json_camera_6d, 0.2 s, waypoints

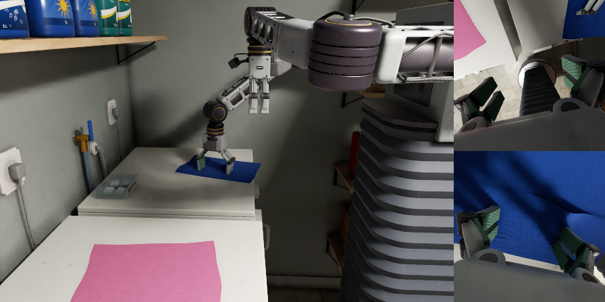R -45 74 1345, -1 95 32, 94 12 -33, 105. L 87 -117 971, 0 95 32, 6 -32 95, 112. Camera 1358, 0 -95 -32
{"right": {"position": [-0.045, 0.074, 1.345], "rotation": [0.345, -0.299, 0.889, 0.938, 0.116, -0.325], "gripper": 0.105}, "left": {"position": [0.087, -0.117, 0.971], "rotation": [-0.998, -0.016, 0.055, 0.057, -0.320, 0.946], "gripper": 0.112}}

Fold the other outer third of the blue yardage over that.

{"right": {"position": [-0.028, 0.078, 1.347], "rotation": [0.803, -0.196, 0.562, 0.595, 0.256, -0.761], "gripper": 0.104}, "left": {"position": [0.087, -0.117, 0.971], "rotation": [-0.998, -0.017, 0.055, 0.057, -0.321, 0.946], "gripper": 0.112}}
